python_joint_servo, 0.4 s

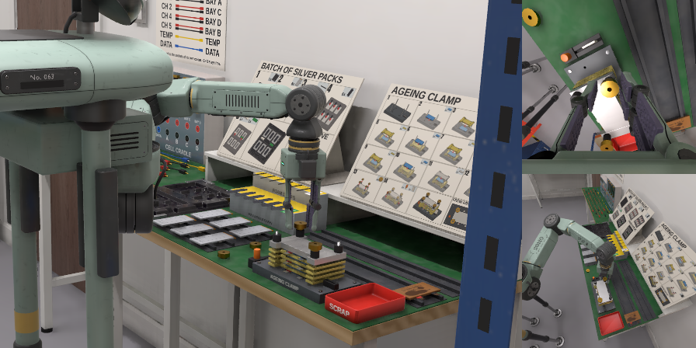R joints -59 109 77 117 67 92 -123, 634 -29 912, 0 0 -100, 89 -47 0, 33. Torso joints 584. Base. Camera -547 -1298 1424, 63 74 -23, 77 -64 4
arm.servo_j([-1.024, 1.909, 1.343, 2.040, 1.167, 1.609, -2.151])
arm.gripper.move(0.033)
torso.move(0.584)
base.move(0.000, 0.000, 0.000)

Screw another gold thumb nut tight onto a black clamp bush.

arm.servo_j([-0.998, 1.812, 1.286, 2.040, 1.224, 1.704, -1.653])
arm.gripper.move(0.017)
torso.move(0.583)
